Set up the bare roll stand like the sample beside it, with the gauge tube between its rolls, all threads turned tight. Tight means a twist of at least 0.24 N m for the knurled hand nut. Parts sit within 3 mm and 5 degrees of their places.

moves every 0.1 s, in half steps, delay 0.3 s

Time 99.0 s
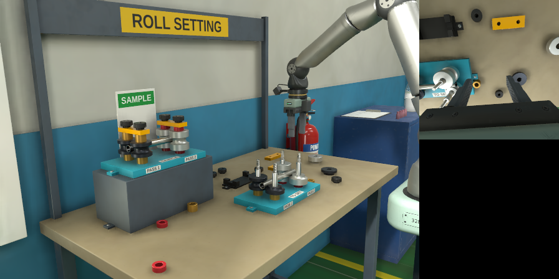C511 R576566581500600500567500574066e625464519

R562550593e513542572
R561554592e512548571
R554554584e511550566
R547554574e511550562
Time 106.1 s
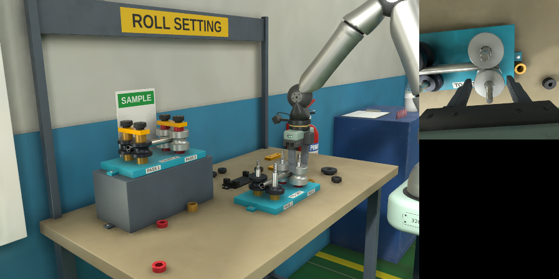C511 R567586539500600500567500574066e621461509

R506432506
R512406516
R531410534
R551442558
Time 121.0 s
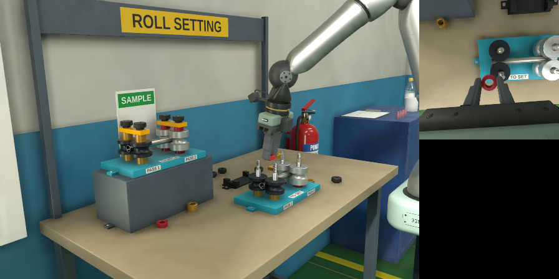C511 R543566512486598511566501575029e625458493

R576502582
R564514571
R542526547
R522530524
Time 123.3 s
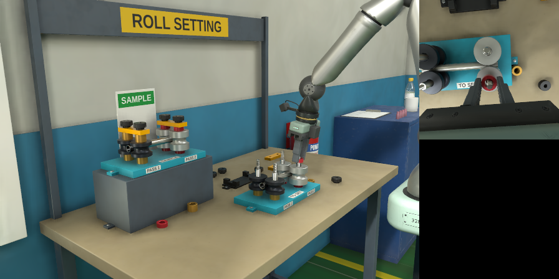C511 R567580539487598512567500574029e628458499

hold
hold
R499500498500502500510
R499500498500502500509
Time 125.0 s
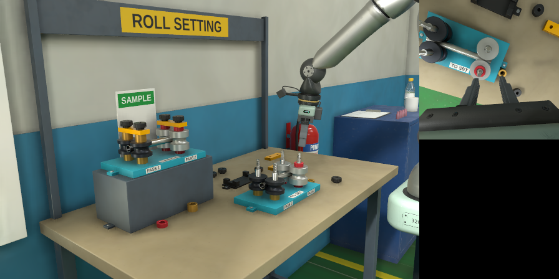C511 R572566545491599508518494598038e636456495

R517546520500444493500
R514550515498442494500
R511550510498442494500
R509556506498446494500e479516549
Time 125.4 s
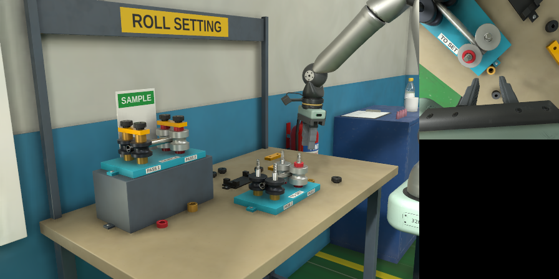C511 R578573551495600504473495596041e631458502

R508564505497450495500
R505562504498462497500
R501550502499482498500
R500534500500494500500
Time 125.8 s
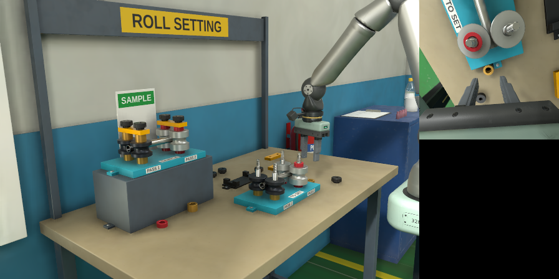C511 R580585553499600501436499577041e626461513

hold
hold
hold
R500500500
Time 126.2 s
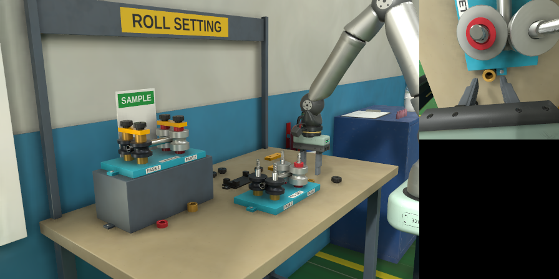C511 R581595554500600500426500567041e622464519

R499508498
R499524498
R499532498
R499528498
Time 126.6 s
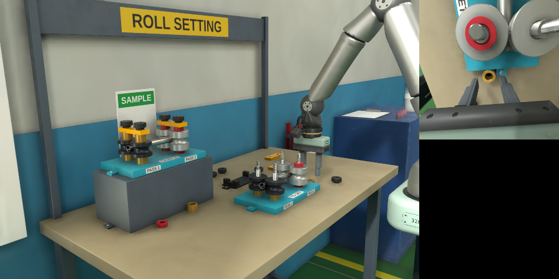C511 R581595554500600500426500567041e622464518

R499518498
R500508500
hold
R500500500500500500460
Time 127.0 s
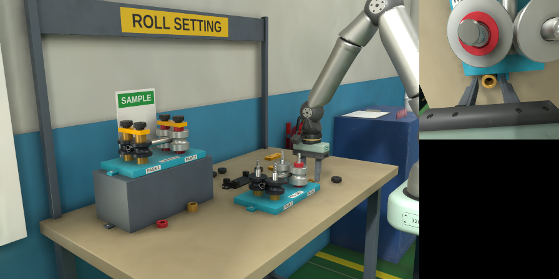C511 R580601553500600500426500567041e619467522

R500500500
hold
hold
hold
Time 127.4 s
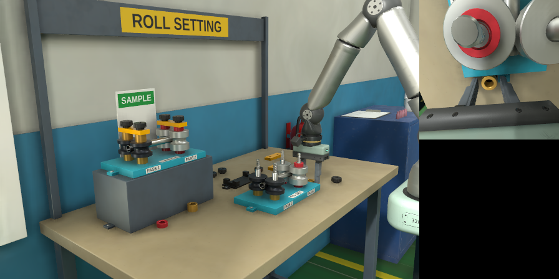C511 R580602553500600500426500567029e619467522

hold
R502494503
R505484504
R504464502500504500500
R500440500500510500500
R494412494500526500500
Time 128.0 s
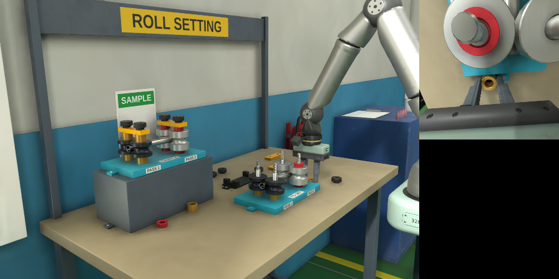C511 R581600554500600500426500567029e620466522

R488392489500542500500
R479388478500554500500
R470394467500562500500
R455408452499564498500
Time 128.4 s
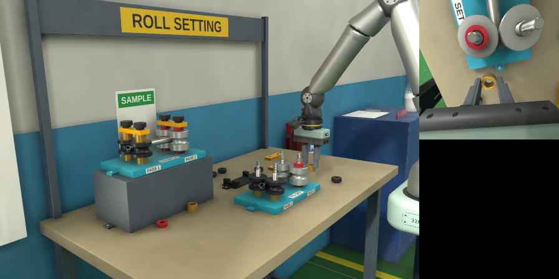C511 R580585553500600500437500577029e625462513

R442424439499564498500
R432450430500564500500
R424472422501566502500
R420494416498566501500
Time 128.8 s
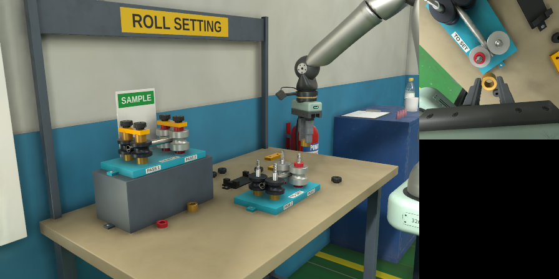C511 R570561542500600500485500599029e633457497

R420510416498562501500
R424524422498546501500
R435534432498530501500e452514518
R457538454500516500500
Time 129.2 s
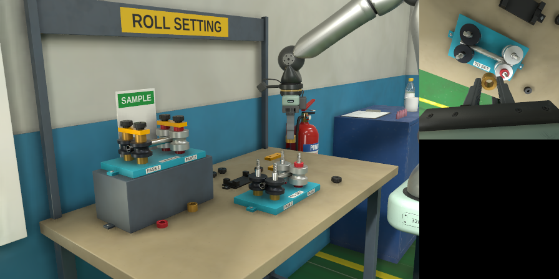C511 R553559524500600501533499594029e628457495

R478536476
R491520489
hold
R501500502
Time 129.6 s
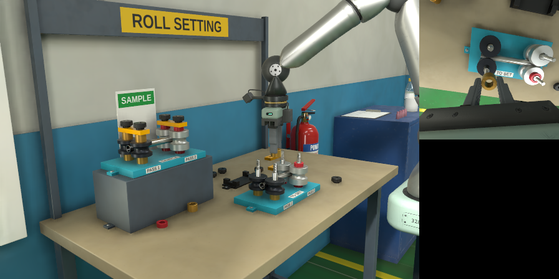C511 R543566513501600500546499589029e619460498

hold
hold
hold
hold
hold
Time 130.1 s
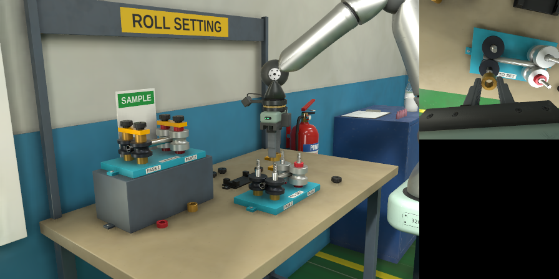C511 R543567513500600500546500589029e618460499

hold
R503508501
R503520501
R500528500
R498532501
R500530500
R500528500
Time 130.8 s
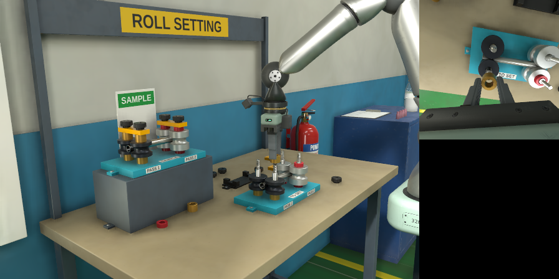C511 R543569513500600500546500589029e617461499

R500526500
R500528500
R500526500501500502500
R500518500
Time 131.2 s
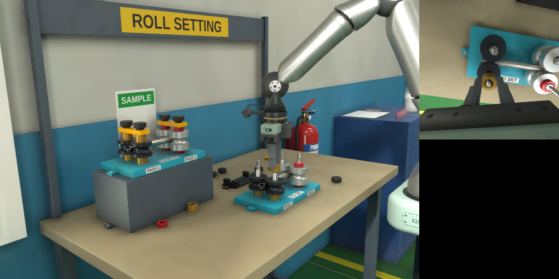C511 R543577513500600500546500589029e613463501

R500510500
hold
hold
hold
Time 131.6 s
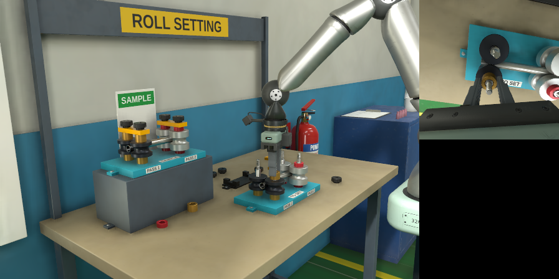C511 R543582513499600501546500589029e611464502

hold
R500500500500500500510
R500500500500500500509
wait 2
R500488500
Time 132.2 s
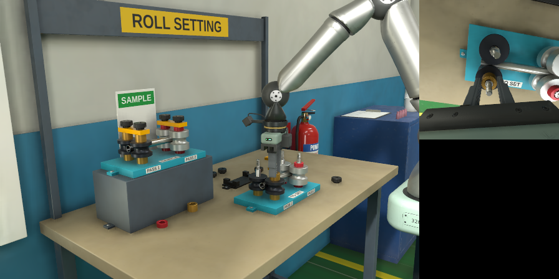C511 R543582513500600501546500589039e611464502

R497466499
R487442494501502502500
R466422488502504503500
R441426478505506504500
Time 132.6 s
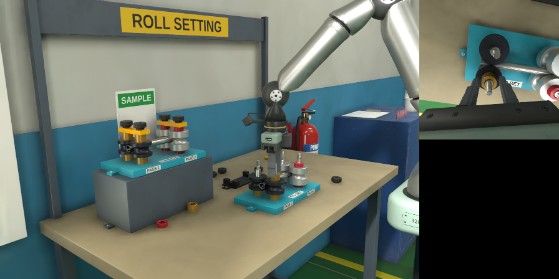C511 R543580513500600501546500589038e613463501

R414448469507508507500
R398474463508510509500e447522503
R392494460506510510500
R390510461506510510500
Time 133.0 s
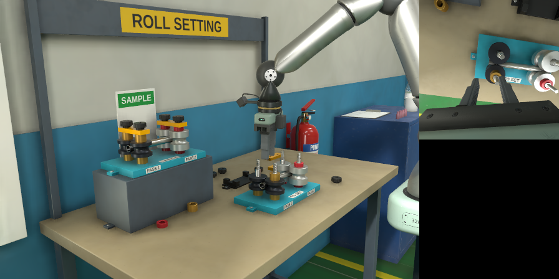C511 R533565509497600503549499587038e612462497

R392522460508510512500
R394530461508510512503
R394536461508510512500
R395542462508510512500
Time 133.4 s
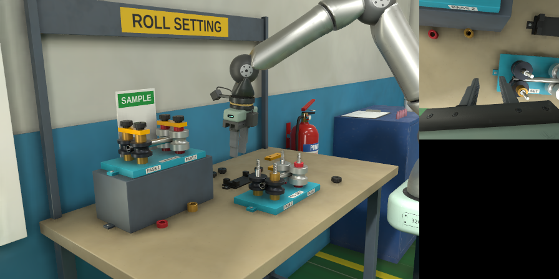C511 R510564500490599509556498583038e596470496

R398546463508510512500
R401554464506508513500
R405562466505508511500
R418566472505506508500e434586475
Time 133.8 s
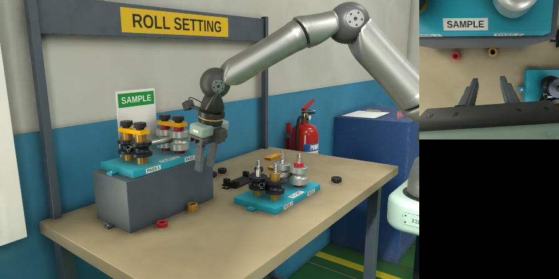C511 R487572491483597516563498578041e578484489

R433568476
R454562484500502504500
R476552492
R492532498
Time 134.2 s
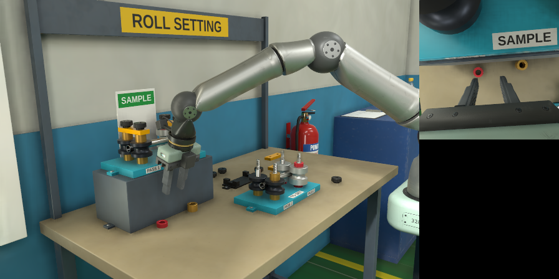C511 R468586484478595520567499574041e564503483

R498514501
hold
hold
hold
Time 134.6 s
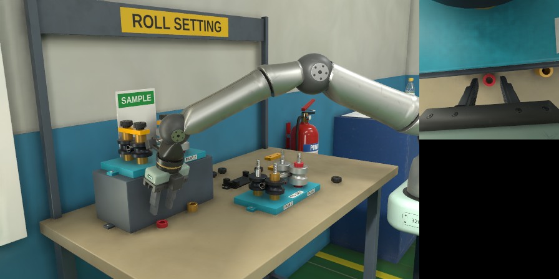C511 R463595482477595521567500574041e561509482

R500514500
R501526497
R501534497502498499500
R500530500
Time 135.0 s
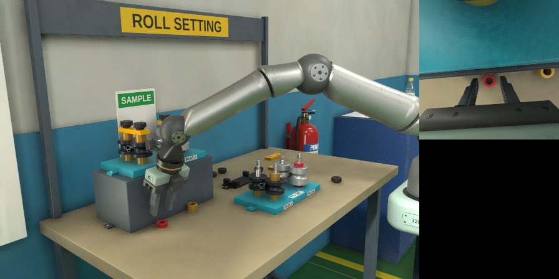C511 R463596482477595520567501574041e561509482

R500524500500500500500
R500518500
R500510500
hold
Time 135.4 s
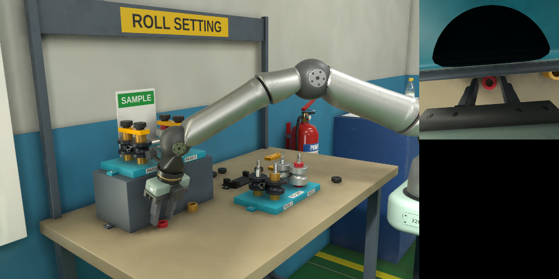C511 R463603482477595521567500574041e559512481

hold
R500498500500500500460
hold
R500500500
hold
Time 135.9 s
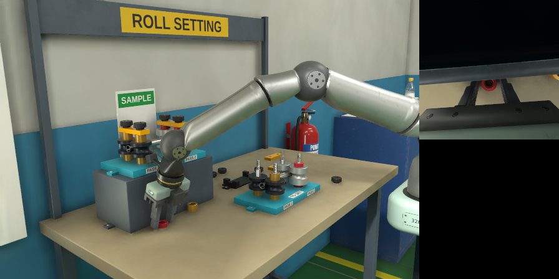C511 R463604482477595521567500574041e559513481

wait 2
R504476502
R512452507
R534434523
R557428542
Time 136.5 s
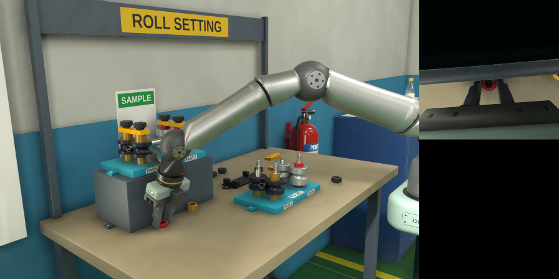C511 R463604482477595521567500574029e560511481

R576430556
R586444561e570410539
R590454563e572418539
R593458564
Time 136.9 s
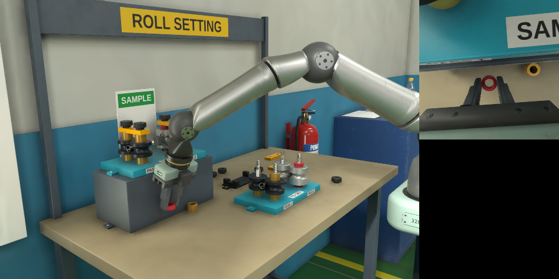C511 R472589488477595521567500574029e570493486

R594462566
R593468568
R593470568
R595472567
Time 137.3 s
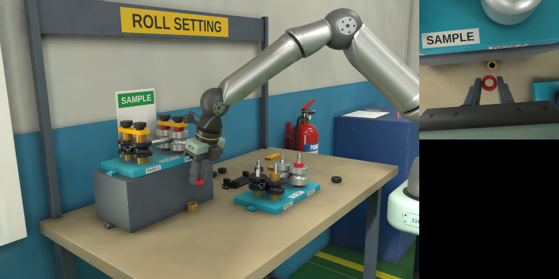C511 R492579503477595521567500574029e587476494

R597474566
R595476567
R595480567
R596482569
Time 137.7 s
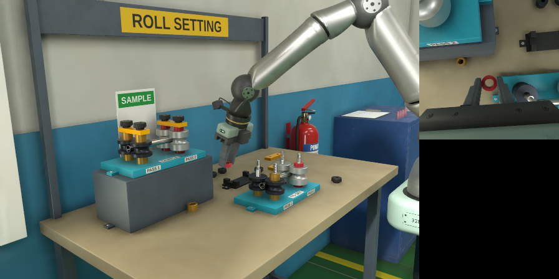C511 R511573517477595521567500574029e600468497

R596484569
R595488567
R587494563
R577502553
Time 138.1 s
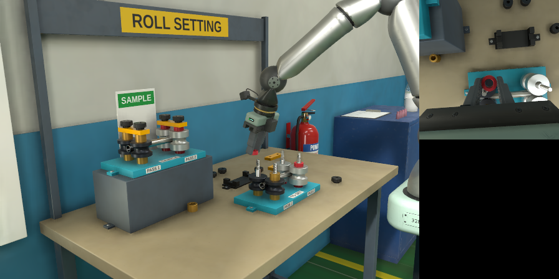C511 R534568534477595521567500574029e620460498

R552510538
R531516523
R514512510
R504504502
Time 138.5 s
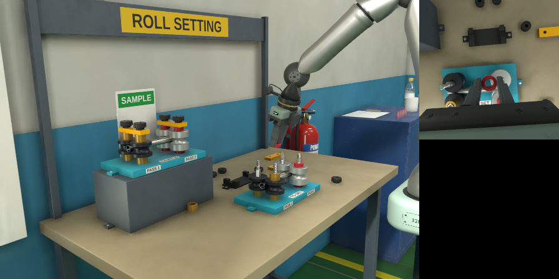C511 R552567547477595521567500574029e629457498

hold
hold
hold
hold
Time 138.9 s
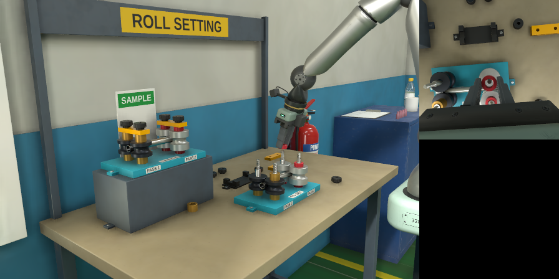C511 R555569549477595521567500574029e629458498

R499500498
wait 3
R500510500
R500522500
R500532500e487506517
R500536500e485508521
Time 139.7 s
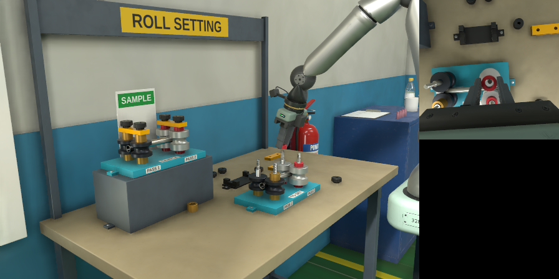C511 R555569549477595521567500574029e628458499

R501534502
R500528500
R500524500
R500522500
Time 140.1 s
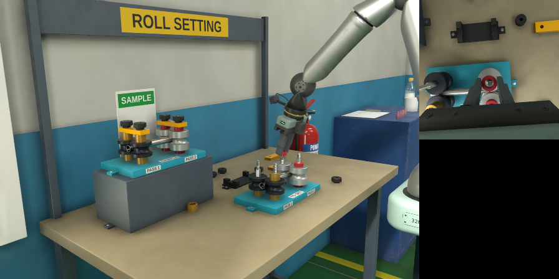C511 R555577549477595521567500574029e624459502

R500514500
R500504500501500502500
hold
hold
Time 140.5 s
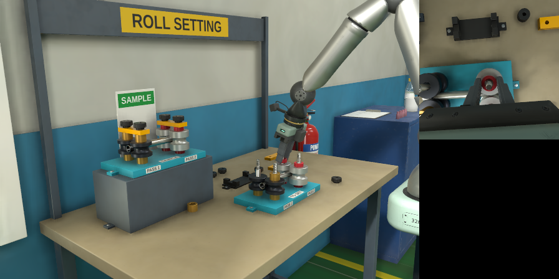C511 R555581549477595521567500574029e622460504

R500500500500500500510
R500500500500500500509
hold
hold
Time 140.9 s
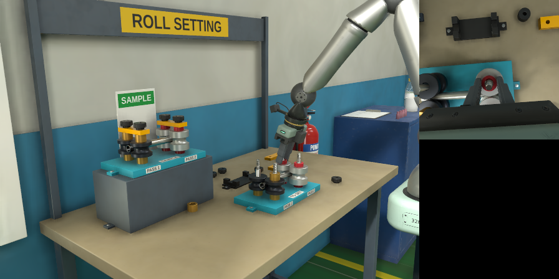C511 R555582549477595521567500574029e622460504

R500496500
R500476500
R497450499
R494430499
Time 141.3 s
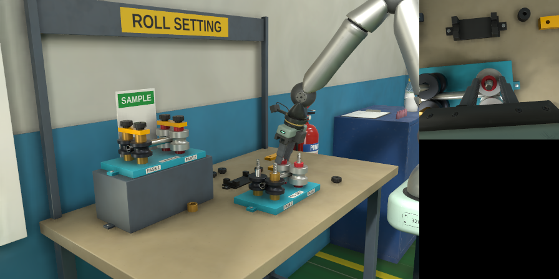C511 R555582549477595521567500574038e622460504

R487424494
R456450476
R425484457501500502500
R406510449504500502500
